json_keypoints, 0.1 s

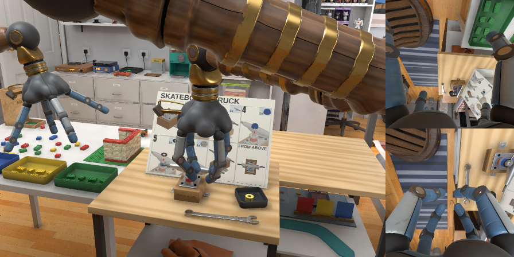R 415 -293 183, 1 0 -100, 74 -67 1, 36, tips 0 -27 179, 27 0 179, 0 28 179, -28 0 179. L 496 155 199, 4 -27 -96, 61 77 -19, 195, tips 0 110 179, 144 0 159, 0 -110 179, -146 0 158. Base. Camera -274 -456 543, 91 25 -34, 27 -96 2
{"right": {"points": [414.2, -293.1, 303.0, 394.2, -274.5, 182.8, 435.6, -312.4, 183.2], "thumb": [0.0, -27.4, 179.0], "index": [27.2, -0.3, 178.6], "middle": [0.4, 28.4, 178.8], "ring": [-28.1, 0.4, 179.1]}, "left": {"points": [491.5, 188.0, 314.6, 562.1, 237.6, 178.3, 430.2, 72.5, 220.2], "thumb": [0.0, 109.8, 178.6], "index": [144.0, 0.2, 159.4], "middle": [-0.2, -109.6, 179.0], "ring": [-145.9, 0.0, 157.6]}, "base": [0.0, 0.0, 0.000]}

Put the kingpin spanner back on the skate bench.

{"right": {"points": [409.1, -298.5, 309.6, 388.6, -280.0, 189.5, 429.5, -317.4, 189.6], "thumb": [0.0, -27.2, 178.9], "index": [27.3, -0.3, 178.5], "middle": [0.3, 28.3, 178.8], "ring": [-28.0, 0.4, 179.1]}, "left": {"points": [491.3, 187.8, 314.6, 561.9, 237.5, 178.5, 430.1, 72.3, 220.2], "index": [145.9, 0.3, 157.6], "middle": [-0.2, -109.5, 179.1], "ring": [-145.8, 0.0, 157.7]}}
